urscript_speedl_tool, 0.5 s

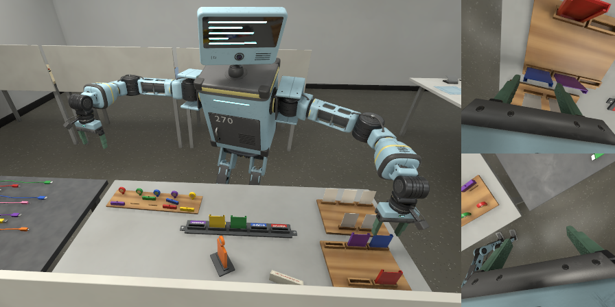R -649 618 1018, 0 100 0, -95 0 33, 110. L 556 707 576, 0 100 0, -100 0 4, 70. Base. Camera 816, 0 55 83, 100 -1 0

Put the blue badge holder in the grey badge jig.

speedl(in_tool([0.000, 0.000, 0.000, 0.00, 0.00, 0.00]), a=5) # right
rq_move(0) # right
speedl(in_tool([-0.002, 0.002, 0.052, 0.01, 0.00, 0.00]), a=5) # left
rq_move(92) # left
set_base([0.000, 0.000, 0.000])
